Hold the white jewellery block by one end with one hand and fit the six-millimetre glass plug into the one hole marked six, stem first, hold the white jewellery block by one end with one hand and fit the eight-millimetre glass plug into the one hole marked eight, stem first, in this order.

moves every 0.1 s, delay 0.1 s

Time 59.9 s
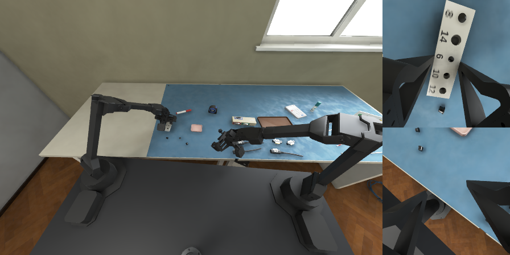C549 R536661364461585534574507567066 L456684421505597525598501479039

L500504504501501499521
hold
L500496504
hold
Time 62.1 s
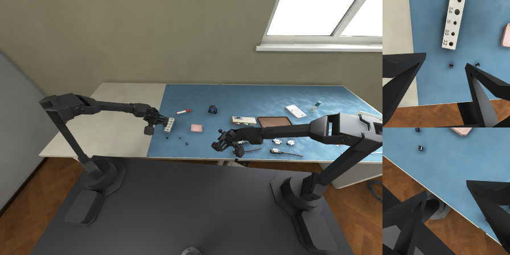C549 R536661364461586534574507567066 L449663399510595529596499473066

hold
hold
hold
hold
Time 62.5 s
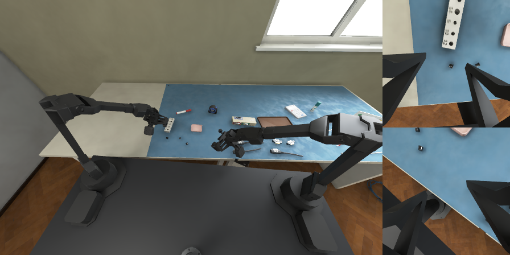C549 R536661364461586534574507567066 L449663399510595529596499473066

hold
hold
hold
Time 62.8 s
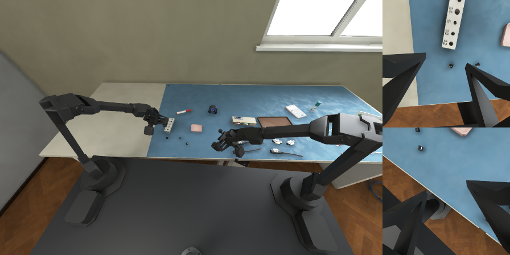C549 R536661364461586534574507567066 L449663399510595529596499473066

hold
hold
L504489502
done
